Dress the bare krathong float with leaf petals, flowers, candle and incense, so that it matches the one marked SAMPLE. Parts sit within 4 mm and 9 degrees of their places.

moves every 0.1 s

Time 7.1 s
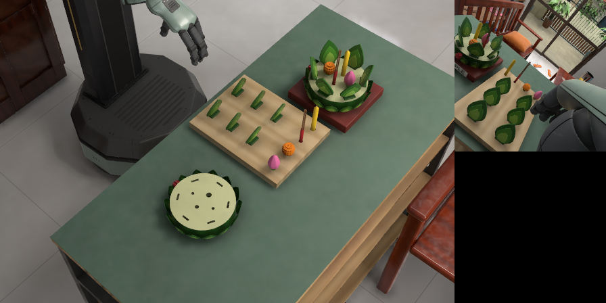C554 R467805561500600500579500439115t519487648i527625649m505626650r484626645e427813629

hold
B500500497
B500500490
B500500481
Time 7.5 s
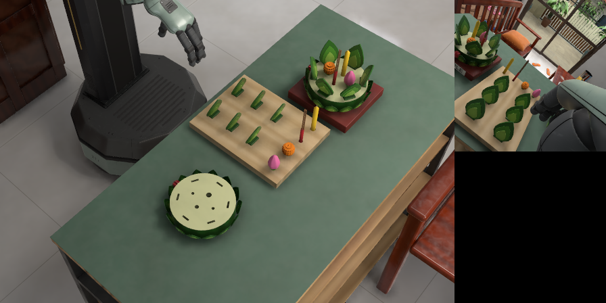C554 R465805560500600500578500437115t519487648i527625649m505626650r484626645e427813628

B500500472
B500500463
R499500499 B500500455
B500500448
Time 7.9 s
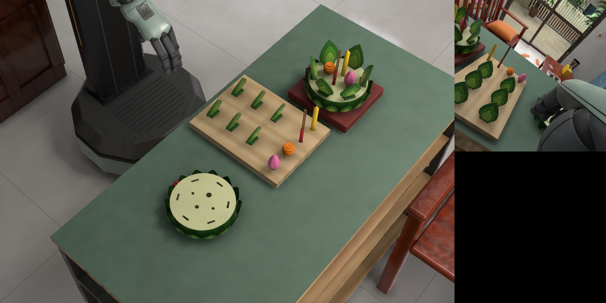C554 R448805552500600500570500428115t519487648i527625649m505626650r484626645e420813626

R499500500 B500500443
B500500440
B500500438
B500500436
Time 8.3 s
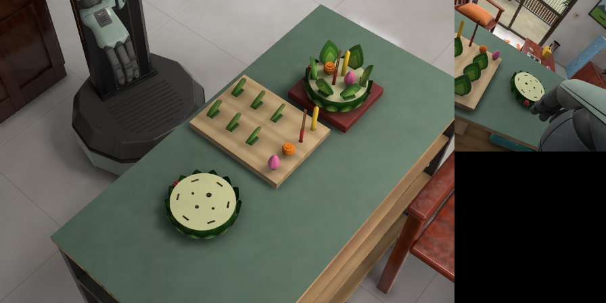C554 R422805546500600500555500417115t519487648i527625649m505626650r484626645e408813623

B500500436
B500500438
B500500442
B500500446
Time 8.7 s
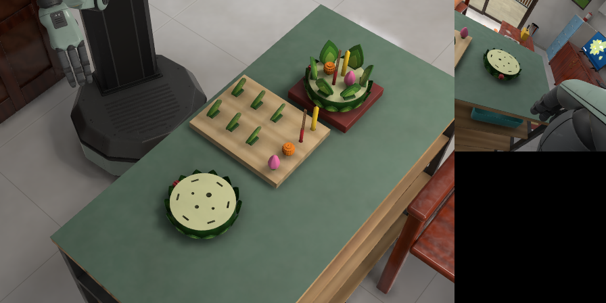C554 R395805544500600500539500408115t519487648i527625649m505626650r484626645e395813623

B500500452
B500500459
B500500468
B500500476
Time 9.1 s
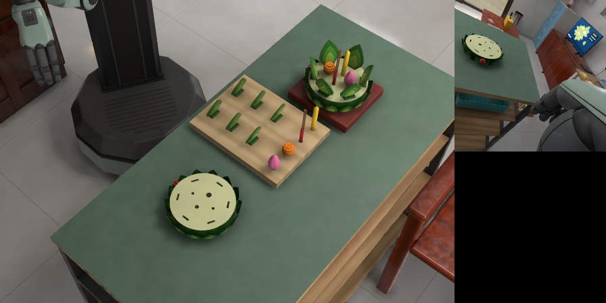C554 R378805546500600500528500404115t519487648i527625649m505626650r484626645e386813624

B500500485
R502500500 B501500494
B507500500
B516500501
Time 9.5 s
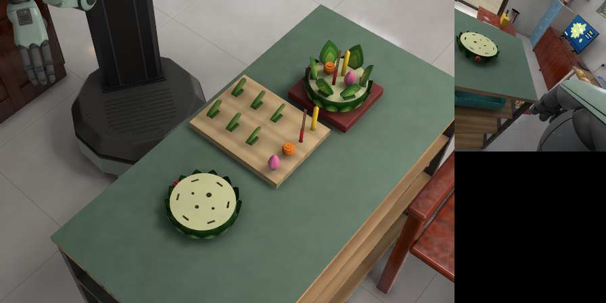C554 R376804545500600500526500404115t519487648i527625649m505626650r484626645e385813623

B527500501
B537500501
B546500500
B552500500
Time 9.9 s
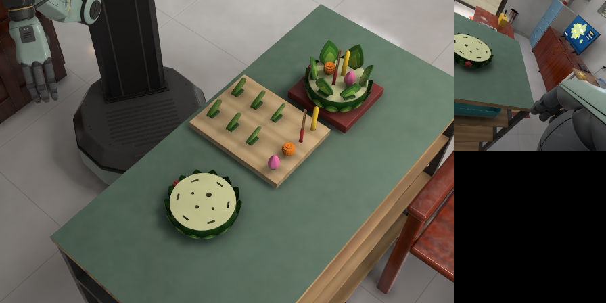C554 R381805528500600500526500404115t519487648i527625649m505626650r484626645e389813609

B555500500
B557500500
B557500500
B553500500
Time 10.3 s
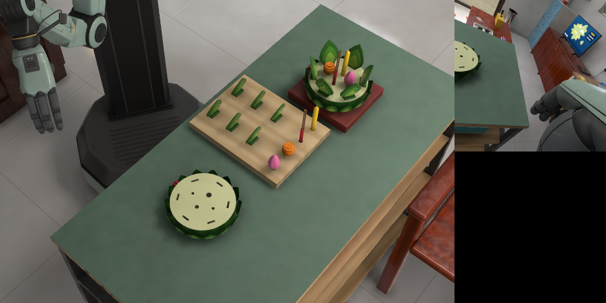C554 R387805503500600500526500404115t519487648i527625649m505626650r484626645e396813585

B548500500
B542500500
B533500500
B522500500
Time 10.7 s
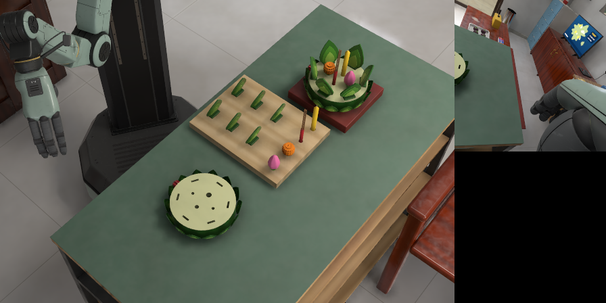C554 R392805487500600500526500404115t519487648i527625649m505626650r484626645e401813567

B511500500
R499498503
hold
hold
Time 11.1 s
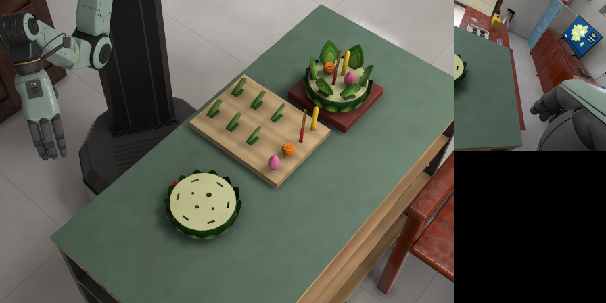C554 R392804486500600500526500404115t519487648i527625649m505626650r484626645e401813564

hold
hold
hold
Ri501500500m501500500r500488501
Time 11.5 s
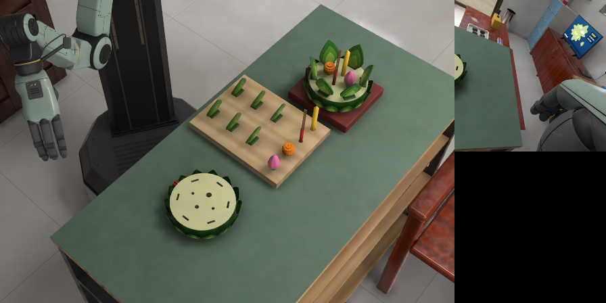C554 R392805486500600500526500404115t519487648i527625649m505626650r484626645e401813564

Ri502500500m502500500r500451492
Ri503500500m502500500r502430465
Rm502500500r503440438
Rr504472444
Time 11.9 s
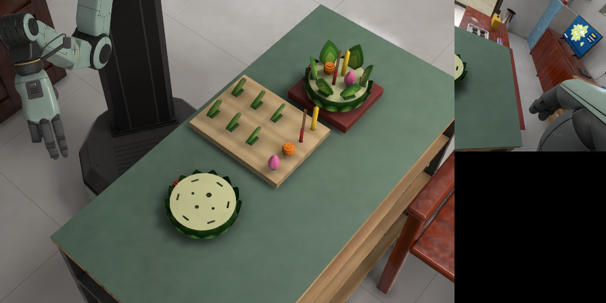C554 R392805486500600500526500404115t519487647i530625649m508626650r487550598e401813564

Rr501494469
hold
Ri500499500
R503503499501500499500t500504501i500494501m500496500
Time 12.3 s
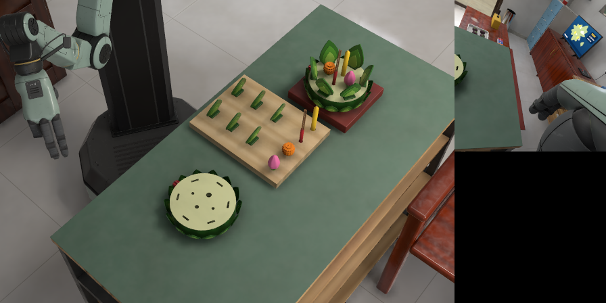C554 R392805486500600500526500404115t519487647i530624649m508626650r486548580e401813564

R508506497502499497500t500507501i500491501m500493500
R517512494505498494500t500510501i500489500m500490500
R526519491507498491500t500510500i500489500m500489500
R532524489509498489500t500510500i500490500m500489500
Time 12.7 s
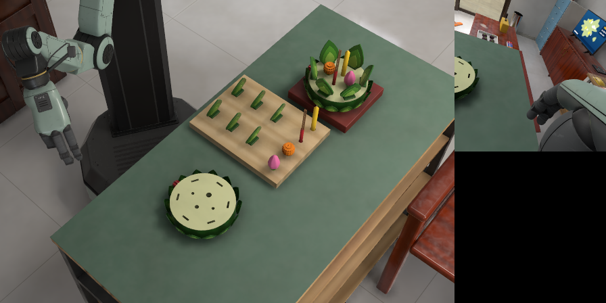C554 R401811483511599509529506404094t520499649i530610650m508613650r486548580e403813563

R536526489510497487500t500510500i501490500m500489500
R539526490511496486500t500511500i501489500m500489500
R541525492511496487500t500512500i500489500m500489500
R543522495511496487500t500511500i500489500m500489500
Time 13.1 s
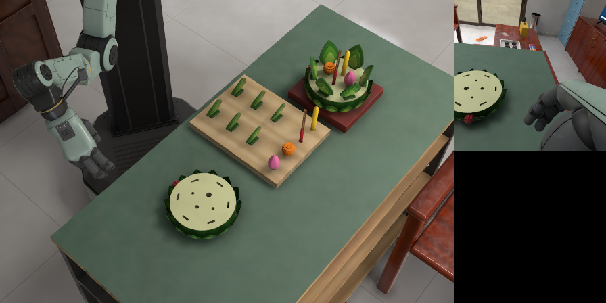C554 R420822480528592528537516408066t520512649i531596650m508600650r486548580e407813561

R545521497512496488500t500510500i500489500m500489500
R547519500511495489500t500510500i500490500m500489500
R549517503510494490500t500509500i500495500m500494500
R550514506510495491500t500508500i500497500m500495500
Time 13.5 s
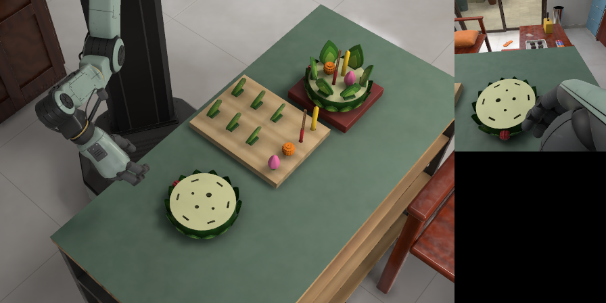C554 R441830481539580546548525416044t520524649i531586650m508588650r486548580e412812558

R551511508509495492500t500503500m500496500
R551509510507494493500t500499500m500499500
R550509512506495494500t500504499i500496499m500497499r500500498
R550508514505495495500t500501500i500499500m500499500r500500499
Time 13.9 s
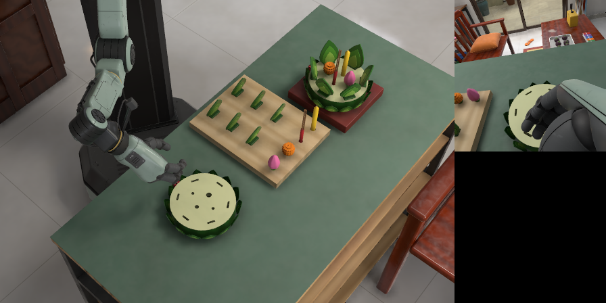C554 R464834487542570558557530423038t520527648i531583650m508585649r486548579e420812557

R550507515505495495500t500503500i500498500m500498500
R550506517505496495500t500500501i500502500m500500501r500500501
R549506518504496495500i500501500
R548505519504496495500
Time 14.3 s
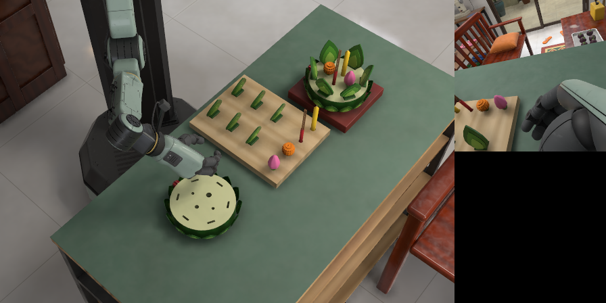C554 R486836494541563566565531430037t520528649i531584650m508584650r486548580e427813559

R548504520504496495500
R546505521503497495500t500500499
R542506521502497495500
R534508519502498496500
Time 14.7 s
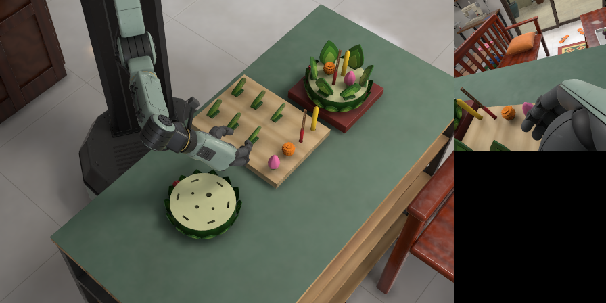C554 R505838504541556572571529436037t520528648i531584650m508584650r486548580e434814562

R525512517502499498500
R515512513
R507509508
R502505503
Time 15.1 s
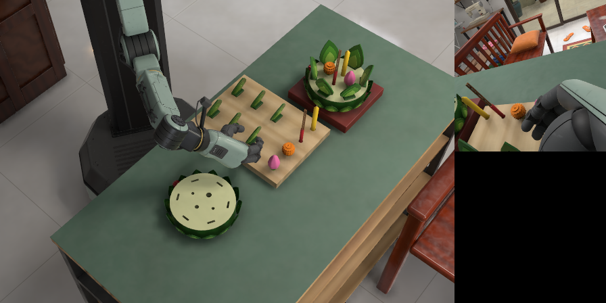C554 R511843509541555573572530437037t520528648i531584650m508584650r486548580e436815566

R500502501
hold
hold
R502503503t500501500i500498500m500497499
R504507507t500504500i500495500m500494499
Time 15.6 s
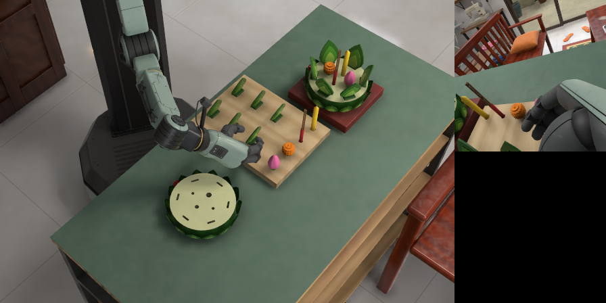C554 R511844509542555572571529437037t520528648i531584650m508584650r486548580e436816567

R506510510
R507510511i500495500m500495500
R507510511t500503500i500495500m500496500
R506510511i500495500m500496500
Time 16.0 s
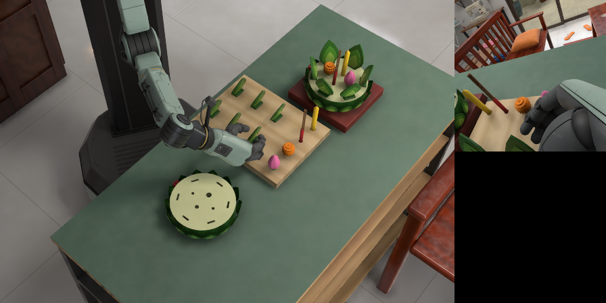C554 R514848514541555573572530437026t520532648i531578650m508577650r486548580e436817570

R505509509t500503500i500495500m500496500
R504507507t499503500i500495500m500496500
R502504504t499504500i500495500m500496500
Rt500504500i500495500m500496500
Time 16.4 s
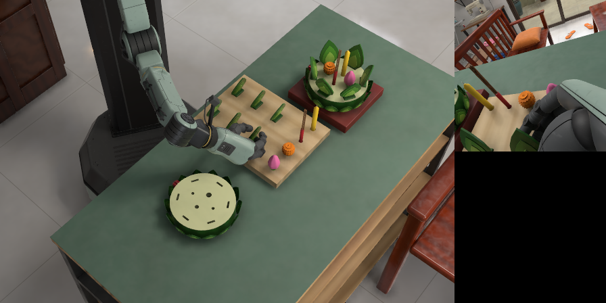C554 R516851517541555573572530437018t520535648i531572650m508573650r486548580e436818573

Rt500504500i500495500m500496500
Rt500504500i500494500m500496500
Rt500504500i500494500m500496500
Rt500504500i500495499m500496500
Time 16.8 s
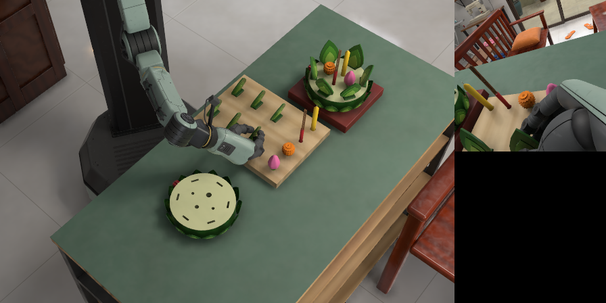C554 R516851517542555572571529437007t519540648i531565650m508567650r486548580e436818573

Rt500499500i499498499m500495500
Rt500504499i499497499m500499499
R500495500t501512496i498494498m500497497r500500497
R500490500t502520494i498492497m500495496r500500496
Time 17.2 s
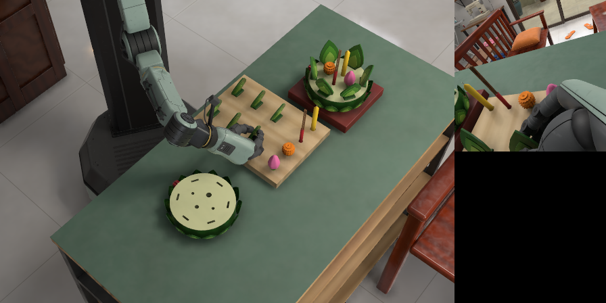C554 R516850517542555572571529437005t519540648i531563650m508566649r486548579e436818573

R500486500t502520493i498491496m500493496
R500484500t502518494m499492496r500500496
R500485500i498490496
R500488500r500500497
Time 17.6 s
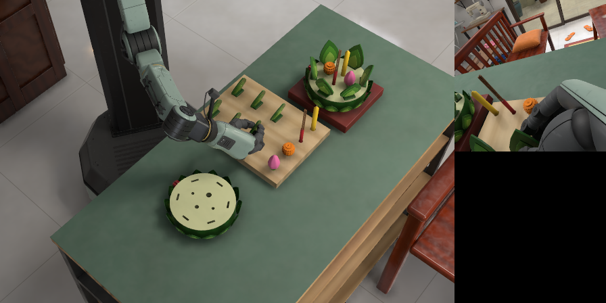C554 R516844517542555572571529436003t519542648i531563650m508566649r486549574e436818573

R500493500r500501497
hold
Ri497491497r500501497
hold
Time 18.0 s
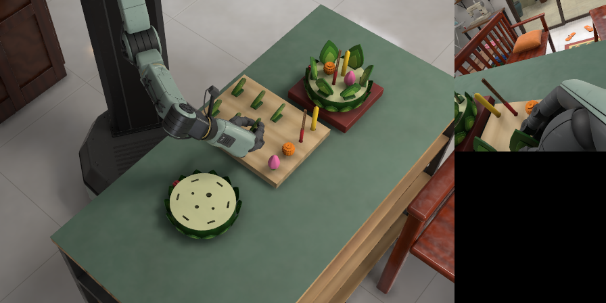C554 R516842517542555572571530437003t519542648i531563650m508566649r486550571e436818572

Rr500501497
R498497497500501500500
R496493492
R492490482501503500500i498490496m500492497r500501499
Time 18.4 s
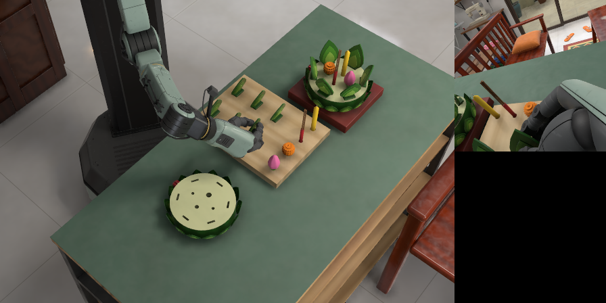C554 R515841515542555572571529436003t519542648i530563650m508566649r486551568e436818571

R487490471501505501500
R482491461501507501500
R479493455502509501500
R478495453501510501500
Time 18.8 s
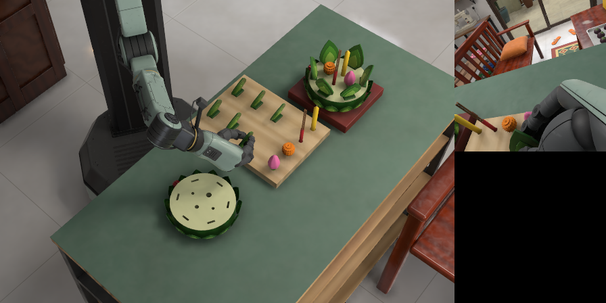C554 R508837499549554569563532430003t519542648i531563650m508566649r486551567e435813562

R478495454500510501500
R479496456500510501500
R481497458500510501500
R481498459500510501500
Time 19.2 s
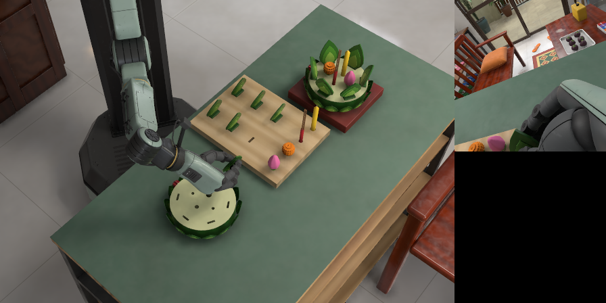C554 R499835479558553561552533421003t519542648i531563650m508566649r486551567e432807551

R481498458500511501500
R481499457499512500500
R482501458499512500500
R483503461499512500500
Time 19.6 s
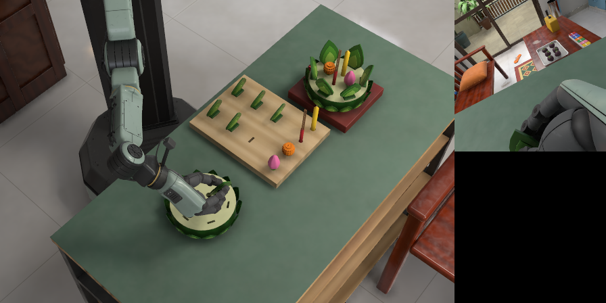C554 R491835460568553551539534414003t519542648i531563650m508566649r486551567e429800542

R486505465498511500500
R489508474498509500500
R493509483499506500500
R497509492499504500500
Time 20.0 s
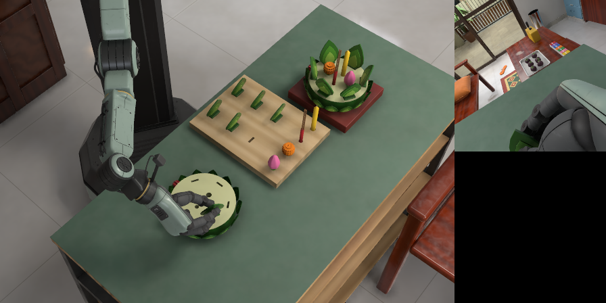C554 R486837448574553542528532410003t519542648i531563650m508566649r486551567e427795537

R500507497
hold
R501501500500500501500
hold
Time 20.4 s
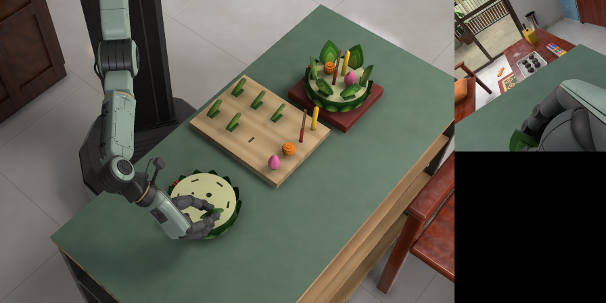C554 R486840446574554540526532409003t519542648i531563650m508566649r486551567e427795537

R500500500
hold
R499501500499501500500
R499503500
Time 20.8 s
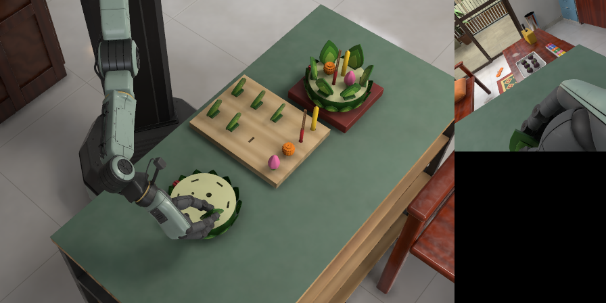C554 R486840446574554539525531408003t519542648i531563650m508566649r486551567e427796537

R500504500
R500504500
R500505500
R500507500
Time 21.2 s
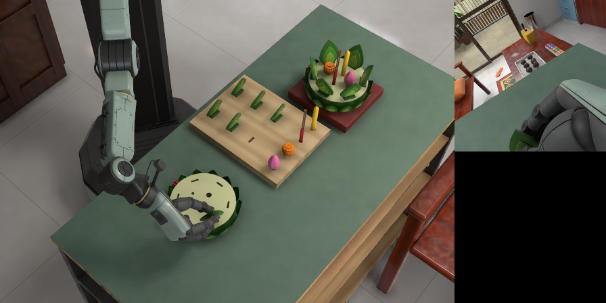C554 R486843446574554539525531408003t519542648i531563650m508566649r486551567e427796537

R500510500t503518494i498491497m499492496
R500511501
R500507500
hold
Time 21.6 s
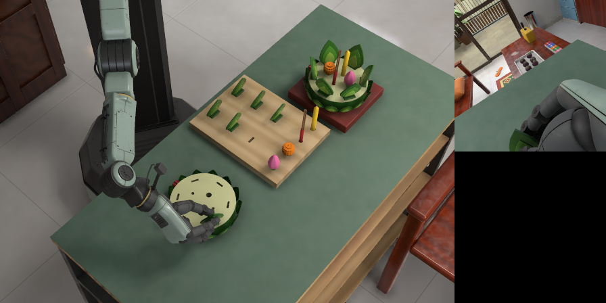C554 R486846446575554539525531408003t519542648i531563650m508566649r486551567e427795537

hold
R500501501
Rt502514496i498494497m499494497
R500501500t501505499i500498499m500498499
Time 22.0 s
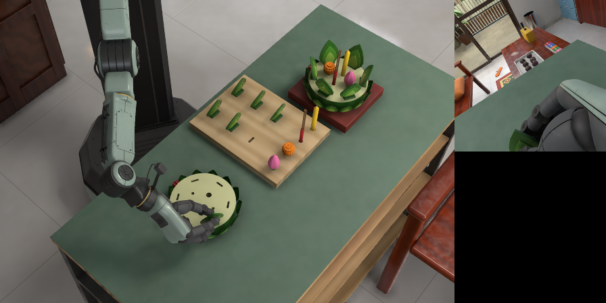C554 R486846446575554539525531408004t519542648i531563650m508566649r486551567e427795537

Rt500499500i500501500m500501500
hold
Ri500501500m500501500
Rt500500499i500501500m500501500
Rt500498500i500503500m500503500
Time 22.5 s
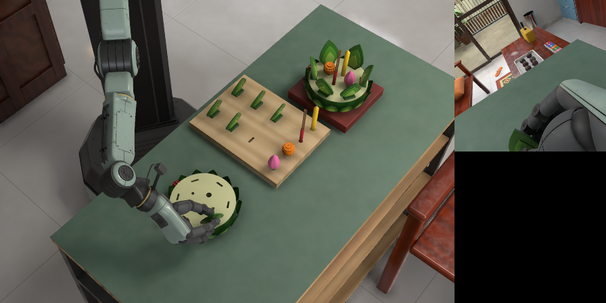C554 R486846446574554539525531408007t520540648i531565650m508567650r486551567e427795537

Rt500493500i499508500m500507500r500499503
Rt500490500i499513499m500511500r500497507
Rt500489500i500515500m500512500r500498509
Rt500492500i500512500m500510500r500498508
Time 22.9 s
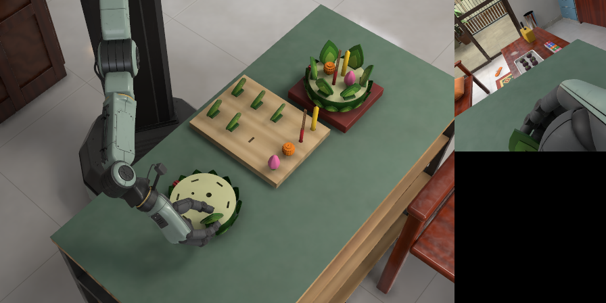C554 R486846446574554539525531408028t519530648i530577650m508578650r486549574e427795537

Rt500496500r500500505
Rt500499500r500500503
Rt500501500
Rt500502500
hold
R499499499
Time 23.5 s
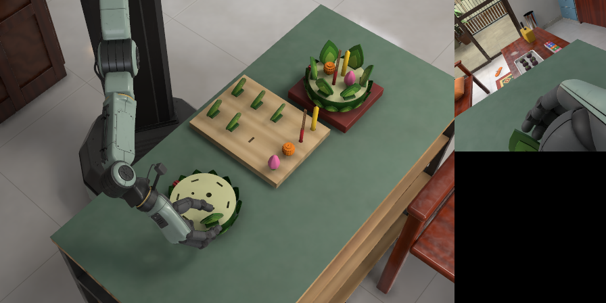C554 R486846446574554539525531408036t519528648i530584650m508584650r486549579e427795537

R496496498
R493493496
R490488494499500500500
R488483492499499500500
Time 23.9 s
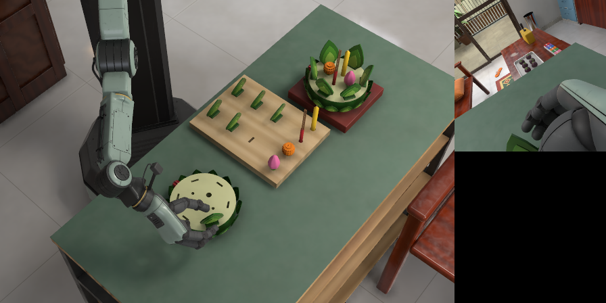C554 R483843444575554539525531408036t520529648i530584650m508584650r486549579e425794536

R493478493498497500500
R500473497497495500500
R509471504496494499500
R515472511496492499500
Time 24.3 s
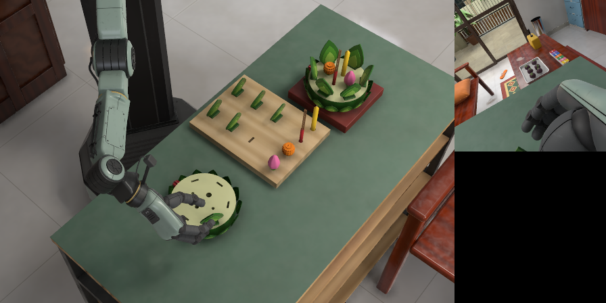C554 R482832443572556541531527409036t519529648i530584650m508584650r486549579e425792534

R519477520496491499500
R520481527496490499500
R519488535496489499500
R517495542497489499500
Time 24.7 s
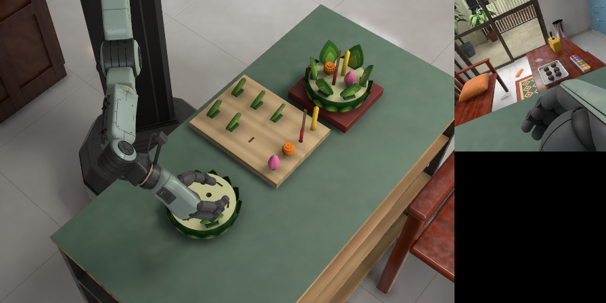C554 R490824455566559547544520413036t519529648i530584650m508584650r486549579e428797539

R515501547499489500500
R514504550501488500500
R511508551502489500500
R508511551503489501500
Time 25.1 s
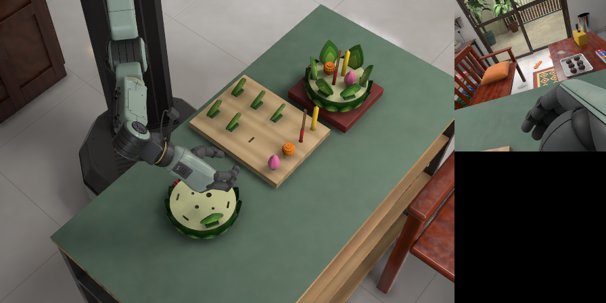C554 R496825477558560556557520420036t519529648i530584650m508584650r486549579e430807551

R505514550503490501500
R503516550504491501500
R501518550505492501500
R499519549504493501500
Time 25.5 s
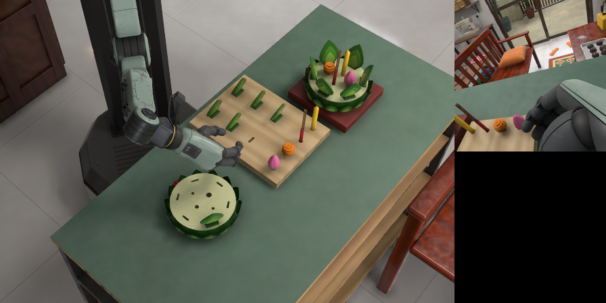C554 R497831499548558566567524429036t519529648i530584650m508584650r486549579e431815564

R498521546504494501500
R498521542504495501500
R500520533503496501500
R502519524
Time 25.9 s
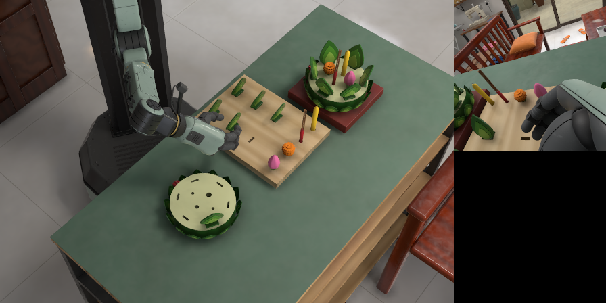C554 R496840518543556571571528435036t519529648i530584650m508584650r486549579e429821577

R502514515501499500500
R502509508
R502505503
hold
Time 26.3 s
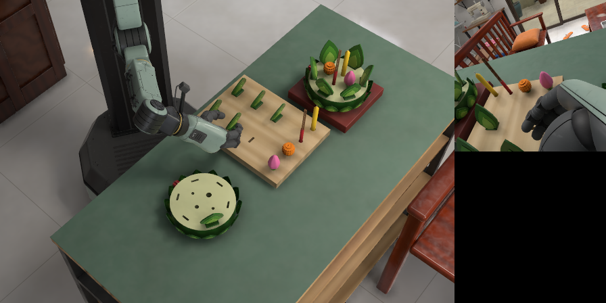C554 R497845522542555572571529436036t519529648i530584650m508584650r486549579e429822581

hold
hold
R502503504i500498500m500499500
R505507509501500500500t500504500i500494500m500496500
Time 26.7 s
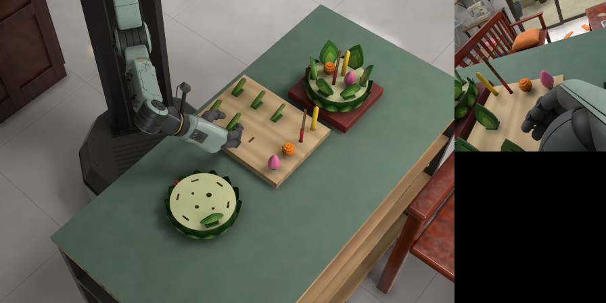C554 R498846523542555572571529436035t519529648i530583650m508583650r486549579e429822581

R507510513
R508512513i500494499m500496500
R507511512t500503500i500494499m500496500
R505508509t500503500i500495500m500496500
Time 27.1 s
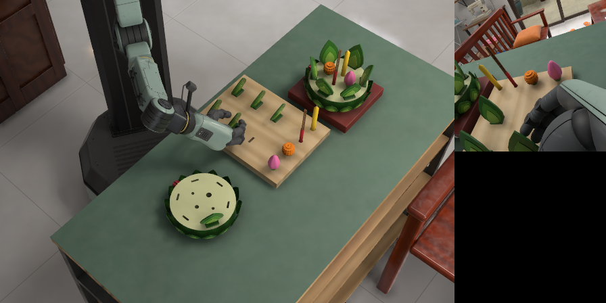C554 R501850528542555573571530437024t520533648i530575649m508578650r486549579e429823586

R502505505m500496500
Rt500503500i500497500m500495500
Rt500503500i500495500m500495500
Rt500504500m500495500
